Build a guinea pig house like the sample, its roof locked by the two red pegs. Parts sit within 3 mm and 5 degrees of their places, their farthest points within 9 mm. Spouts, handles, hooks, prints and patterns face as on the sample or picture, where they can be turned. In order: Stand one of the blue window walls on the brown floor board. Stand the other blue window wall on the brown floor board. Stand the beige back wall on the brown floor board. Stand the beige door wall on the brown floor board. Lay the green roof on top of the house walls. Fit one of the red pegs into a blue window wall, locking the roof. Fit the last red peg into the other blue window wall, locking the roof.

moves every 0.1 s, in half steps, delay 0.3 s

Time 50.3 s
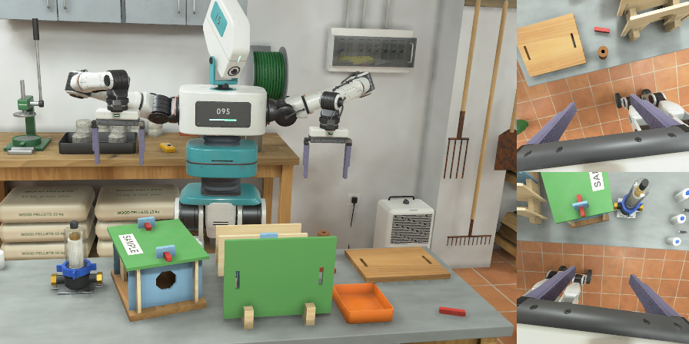C517 R394623679500600500400500492128e347568737 L565638714500600500400500492128e602564779

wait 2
L504500498
L507498496499498503500
L510498492496496505500
L513498491494496506500e506514515
L517498489495494507500e506514515
L517498486493494508500e507520517
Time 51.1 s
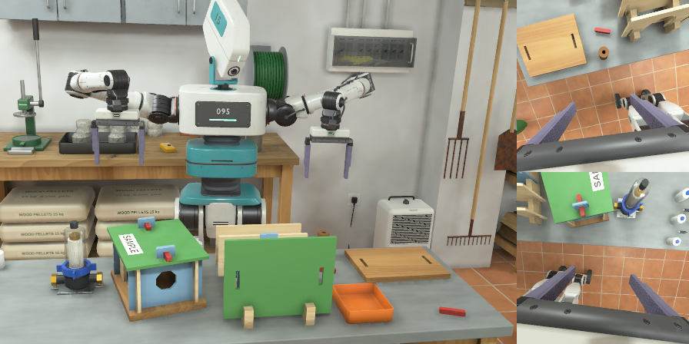C517 R394623679500600500400500492128e347568737 L566638713498600499400498491128e602565780

L521500484491494509500e510530518
L523500483492494511500e511536517
L523502480492494514500e510540515
L521506477490494515500e509544513
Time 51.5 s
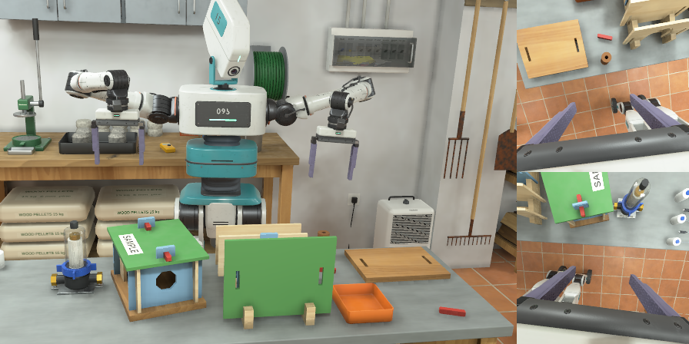C517 R394623679500600500400500492128e347568737 L569638711494600495401493487128e604569783

L520510473490496515500e509548509
L515512469490498515500e509552504
L508514466489498517500e508558498
L504516461489502517500e507560487
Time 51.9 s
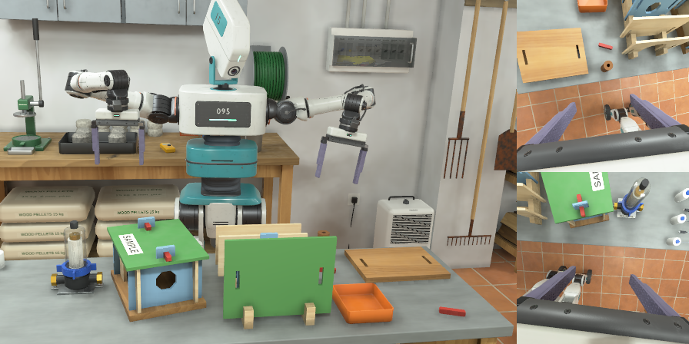C517 R394623679500600500400500492128e347568737 L575639706482598486403480484128e607578787

L496518456491506516500e505562479
L488520454490508515500e501558470
L480518447490510515500e497552458
L471516443489514513500e495544453
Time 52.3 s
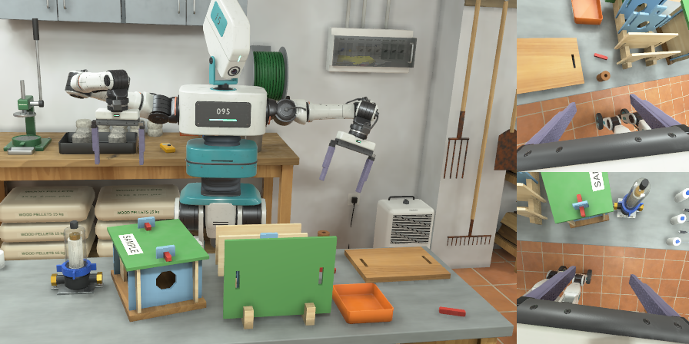C517 R394623679500600500400500492128e347568737 L576642698470593479407467487128e608591786

L463514441490518510500e490538441
L457514444492524507500e487530434
L454512445492528502500e484518429
L454512450493532499500e481506428
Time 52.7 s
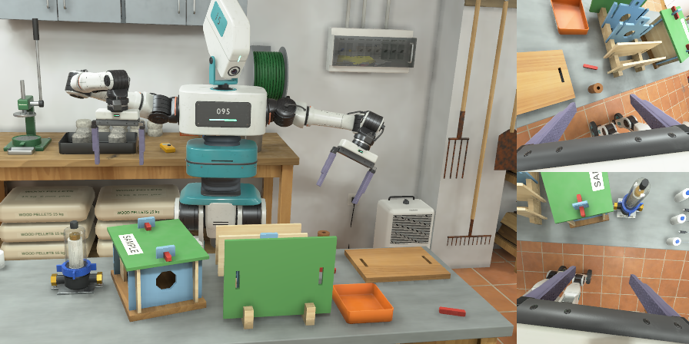C517 R394623679500600500400500492128e347568737 L571646687458587476410456498128e608602777

L455510456494538497500e478496427
L458506461493542492500e476488431
L466502466492542490500e475478434
L472498470493542488500e473470439
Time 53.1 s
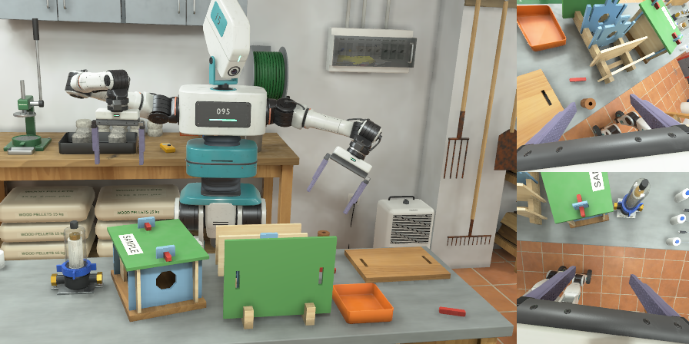C517 R394623679500600500400500492128e347568737 L561649675451586483413455521128e604607762

L482492471494540485500e471460439
L490486474494538481500e470452441
L499478473495536478500e469450448
L507472476495534478500e467446457
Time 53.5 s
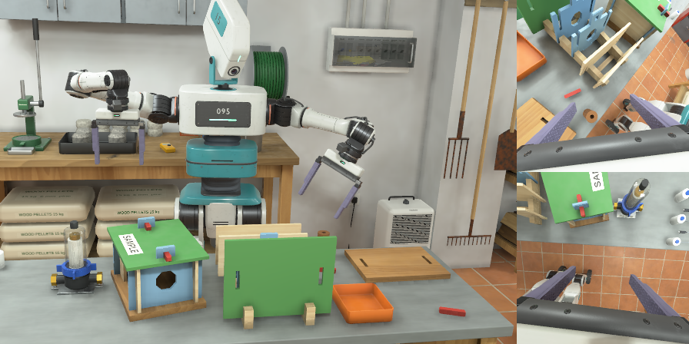C517 R395623679500600500400500492128e347568737 L554649668454589494422463550128e599603747

L514466476495532478500e468440467
L522464479495528478500e470440475
L527456478495524478500e470442478
L529454482496520480500e472446483
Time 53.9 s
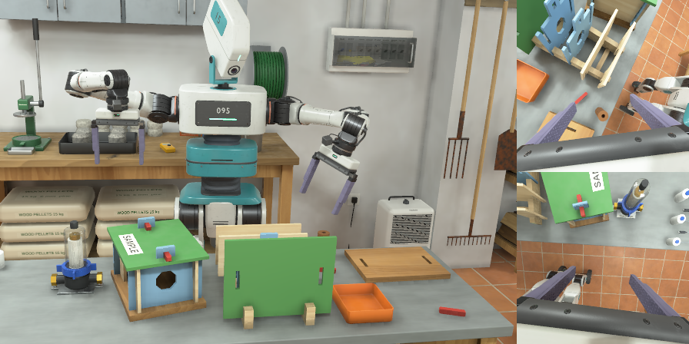C517 R394623679500600500400500492128e347568737 L555643662468595501434477571128e592592735

L528454485497518481500e473450488
L527454487497514481500e476458490
L526456490496512484500e481462494
L525462491497510486500e481462499
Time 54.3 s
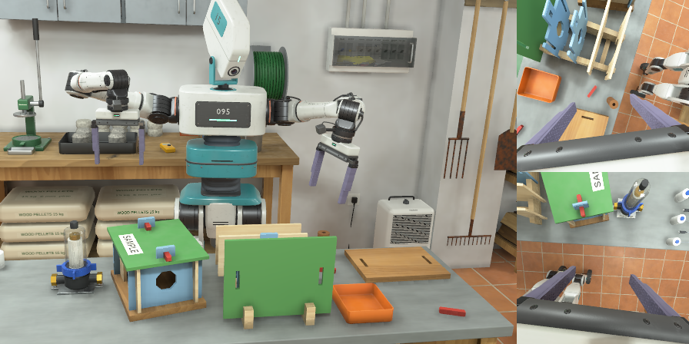C517 R394623679500600500400500492128e347568737 L561634658484599502445489583128e585579730

L521466493498508488500e484470500
L516472496497506490500e490480499
L512480498499504494500e492484502
L506490499500502496500
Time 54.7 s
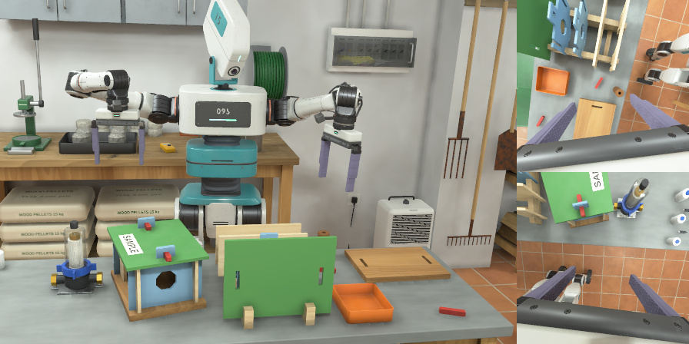C517 R395623679500600500400500492128e347568737 L566625656496600501452497587128e580570729

hold
L500500500
hold
hold
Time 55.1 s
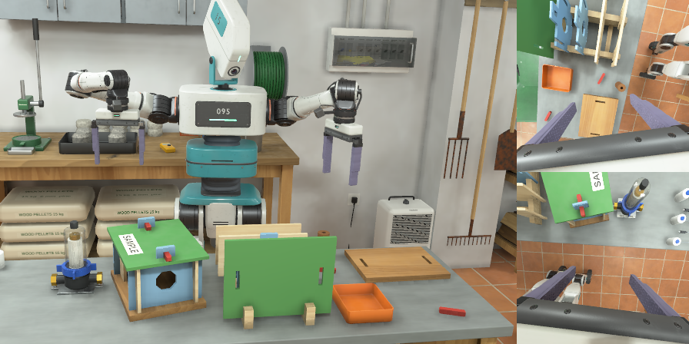C517 R394623679500600500400500492128e347568737 L568621655500600500454500589128e578567729

B504500496
B514500483
B528499465
R497504495 L496502493 B542498449
R495504496 L493502492 B551497440
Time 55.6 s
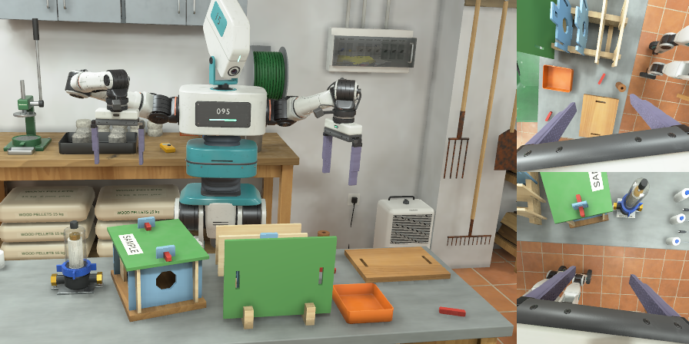C517 R394623679500600500400500493128e347568737 L567621654500600500455500589128e578567728

B553497436
B550497438
B543498447
B532499461
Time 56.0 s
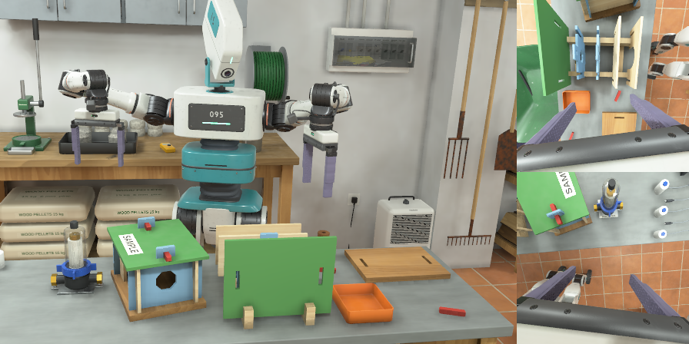C517 R380623674500600500400500506128e341569738 L548621626500600500467500594128e568567697

B517499479
L505498504
R505496504 L506496506
hold
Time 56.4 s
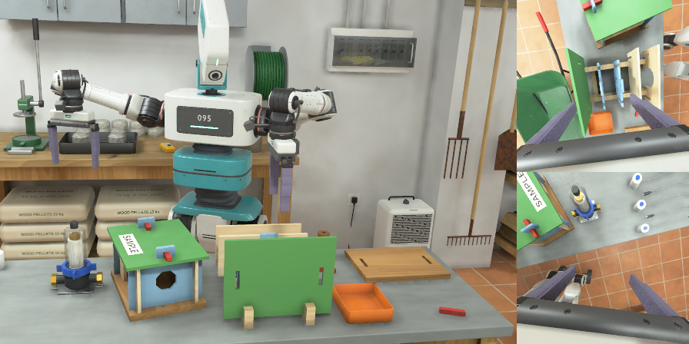C517 R361623671500600500403500523128e334569740 L518621594500600501483499599128e552567663

hold
L499502498
hold
hold
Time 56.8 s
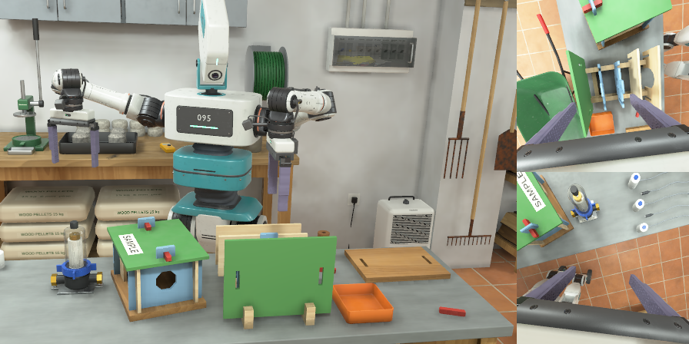C517 R361623672500600500403500523128e334568740 L519621595500600500483500599128e551567662

hold
hold
L500518500500500500460
L500536500500500500460
L502556499500500500460
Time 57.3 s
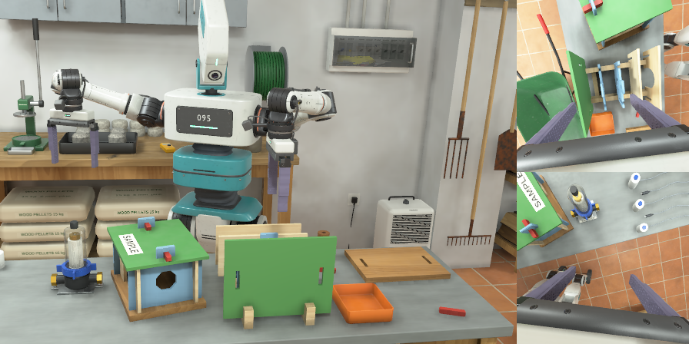C517 R361623671500600500403500523128e334568740 L519621595500600500483500599128e551567662

L499568498
L499572498
L499566498500500500460e508522498
L499552498500500500460e504514498
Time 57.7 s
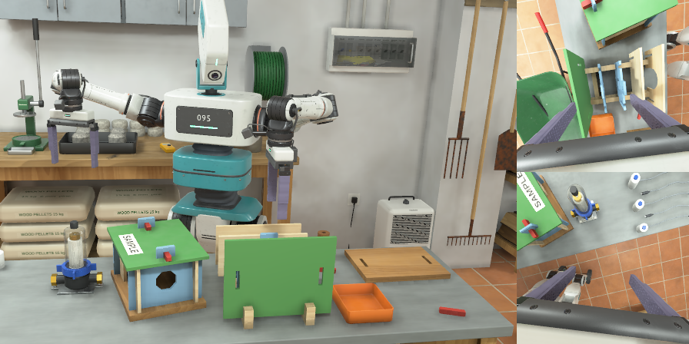C517 R361623671500600500403500523128e334568740 L519628595500600500483500599128e553570661

L500536500500500500468
L500518500
hold
hold
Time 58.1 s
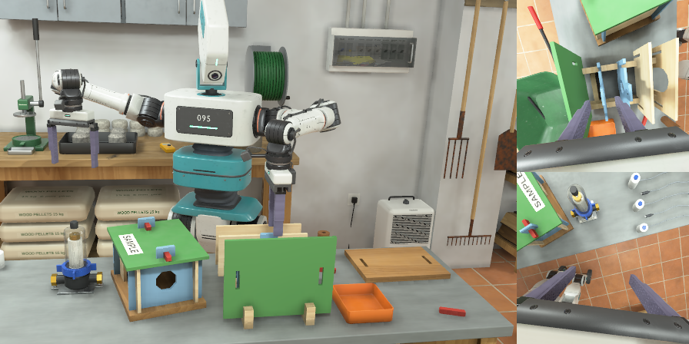C517 R361623671500600500403500523128e334569740 L519641594500600500483500599058e555575660

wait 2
L501518502
L501538502498500501500
L501548502
L500548500
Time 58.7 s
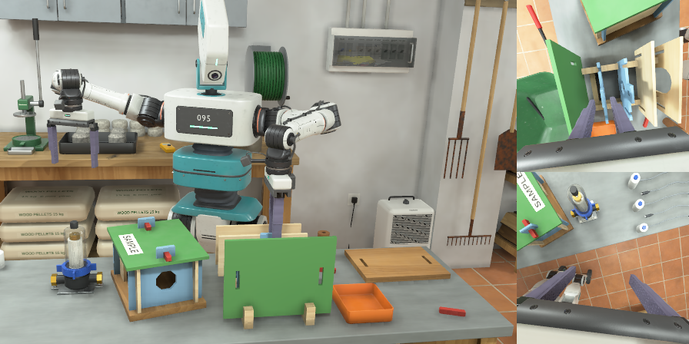C517 R361623671500600500403500523128e334568740 L518644594500600500483500599036e555576660

L499548498
L500548500
L500540500
L500530500e495504496
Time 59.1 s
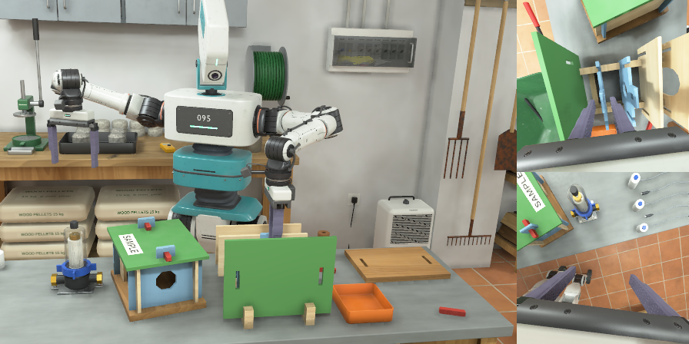C517 R361623671500600500403500523128e334568740 L519654595500600499483501599036e556580660

L500516500e496500497
hold
hold
L500498500500500500464
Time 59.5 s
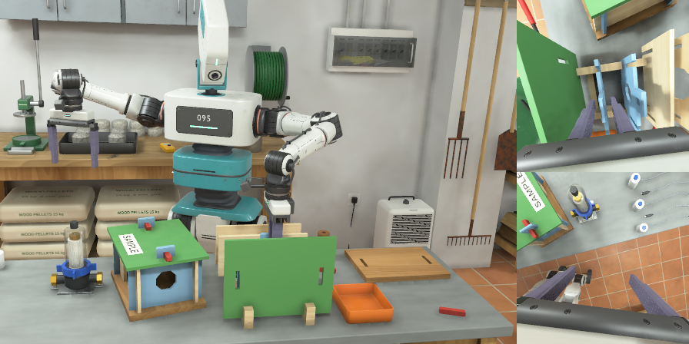C517 R361623671500600500403500523128e334568740 L519663595500600500483500599036e556583659

hold
hold
hold
hold
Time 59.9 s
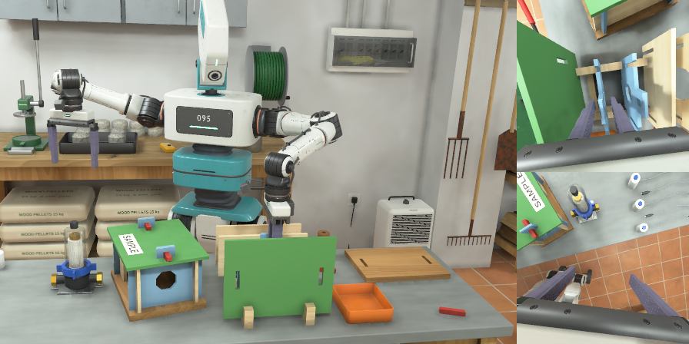C517 R361623671500600500403500523128e334569740 L519663595500600499483500599036e556583659

hold
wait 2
L500482500
L500460500
L499434498
